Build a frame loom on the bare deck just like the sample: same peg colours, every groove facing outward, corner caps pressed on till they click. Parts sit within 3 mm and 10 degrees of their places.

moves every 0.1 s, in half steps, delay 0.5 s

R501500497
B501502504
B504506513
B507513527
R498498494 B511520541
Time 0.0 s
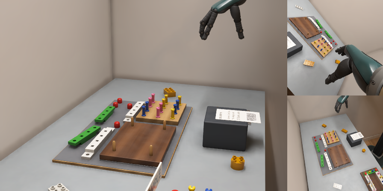C519 R561548535500600499400500495096t515488623i521606624m504606625r487607622l472604602e661529551

B514527553
B517531563
B518535571
B519538577
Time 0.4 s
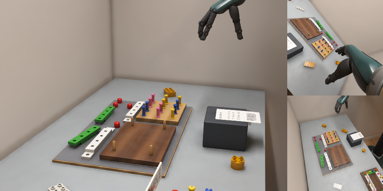C519 R559548532499600499400499493096t515488623i521606624m504606625r487607622l472604602e660529551

B520540580
B520540580
B520539578
B518537574
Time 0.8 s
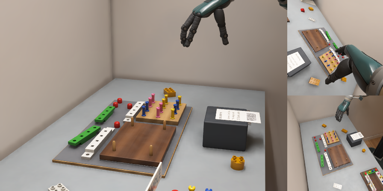C519 R542548504500600499403500477096t515488623i521606624m504606625r487607622l472604602e640529540

B517533568
B515529558
B512523547
B509517534
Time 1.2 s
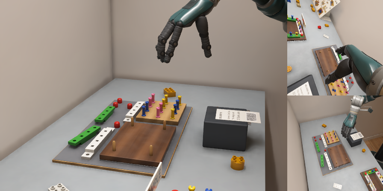C519 R524548459500600499410500456096t515488623i521606624m504606625r487607622l472604602e613529517

B505510521
hold
hold
hold
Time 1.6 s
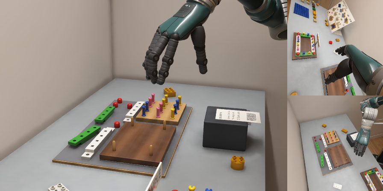C519 R519548421500600499420500440096t515488623i521606624m504606625r487607622l472604602e594529493

hold
hold
hold
hold
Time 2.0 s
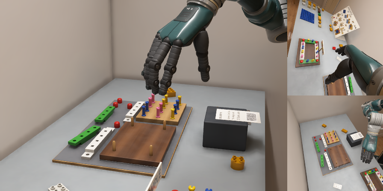C519 R519548410500600499423500436096t515488623i521606624m504606625r487607622l472604602e589529483

hold
hold
hold
Ri501500500r500487501l500497502
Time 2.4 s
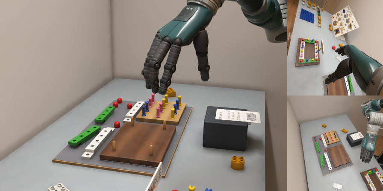C519 R519548411500600499423500436096t515488623i521606624m504606625r487607622l472604602e589529484

Ri502500500m501500500r500460494l502476507
Ri502500500m502500500r502440468l506444494
Rm502500500r503451451l507440465
Rr503478455l504464454
Rl501493468
Rr500500492l500501487
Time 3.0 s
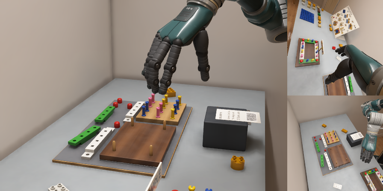C519 R519548411500600499423500436096t515488623i522605624m504606625r487598622l472602604e589529484

Rt500501500i500497501m500499500r500500497l501501495
R502494499t500506501i500490501m500493500
R502490499t500511501i500486501m500488500
R503490497t500515501i501488500m500488500
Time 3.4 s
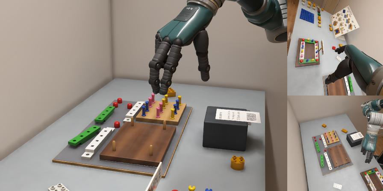C519 R519548411500600499423500436096t515488623i523606624m506606625r490540571l478537568e589529484

R503494497t500513500i501489500m500488500
Rt500512500i500489500m500488500
Rt500513500i500489500m500488500
Rt500513500i500489500m500488500
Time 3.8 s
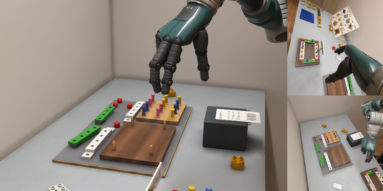C519 R519547411500600499423500436093t515492624i523598626m506602625r490540566l479539560e589529484

Rt500511500i500495500m500488500
Rt500502500i500494500m500495500
R504498498t500502500m500496500
Rt500499500i500499500m500499500
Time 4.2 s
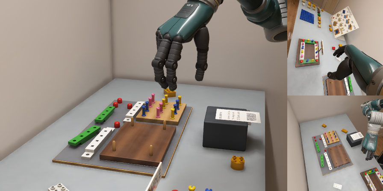C519 R519547411500600499423500436060t515509624i524582626m506585625r490540566l479539560e588528484

Rt500508499i499496499m500495499r500500499l500500498
Rt500503500i500499500m500499500r499500500l500500499
Rt500505499i500497499m500497499
Rt500499500i500501500m500501500r500500501l500500501
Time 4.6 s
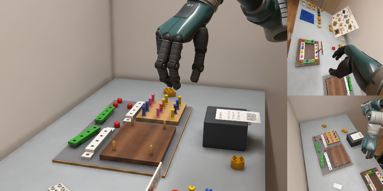C519 R519546411500600499423500436039t515519624i524573626m506574625r490540566l479539560e588528484

R500502496499502498500i500501500
R496506491498504494500
R493510483495508489500
R488514477494512485500
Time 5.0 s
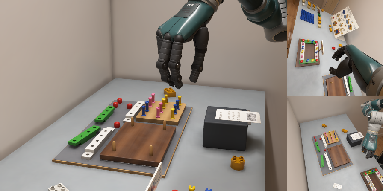C519 R519546411500600499423500436031t515524624i524570625m506570625r490540566l479539559e588528484

R484520472494516481500
R479524470494520476500
R475528467495524472500e447490481
R471530467496530469500e442484481
R466530471498538468500e439478478
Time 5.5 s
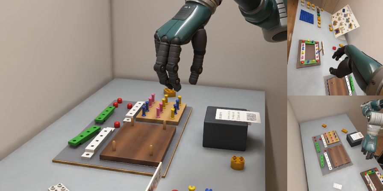C519 R518548409504600497421502438033t515523624i524571625m506571625r490540566l479539560e586528483

R459530480502544469500e439472478
R453530491507550469500e437464479
R446528505512556471500e438458480
R440524523516562476500e444452484
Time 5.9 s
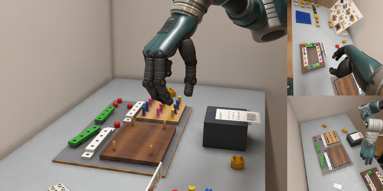C519 R514553403520598492415513449033t515523624i524571625m506571625r490540566l479539560e577528479

R434518540518568480500e447444487
R430512562522574484500e453438491
R429504584524580490500e461436495
R432496602526582494500e469436498
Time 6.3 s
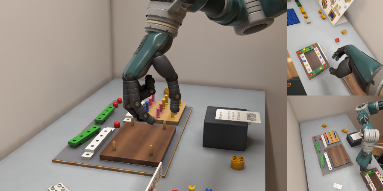C519 R506559399539591484409534476033t515523624i524571625m506571625r490540566l479539560e564522475

R438490617525582498500e477438503
R444482630525582503500e485442506
R454474638524582505500e490446508
R463466641523580508500e498452512
